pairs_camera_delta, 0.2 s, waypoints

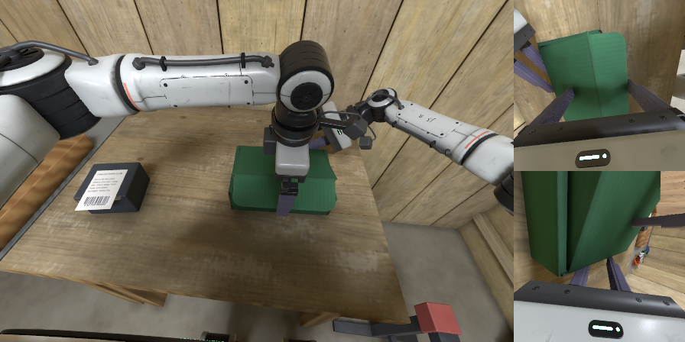R 84 -61 607, -82 36 45, -57 -57 -59, 36. L 58 25 467, 1 52 85, -7 85 -52, 128. Base. Camera 480, 0 -65 -76

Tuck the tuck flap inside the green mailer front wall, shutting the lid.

R: position x=-1 y=+3 z=-2 rotation rx=-0.4 ry=-0.5 rz=-0.5 | L: position x=+2 y=-30 z=+26 rotation rx=-3.0 ry=-0.3 rz=-0.4 | base forward=+0 left=+0 turn_left=+0.0
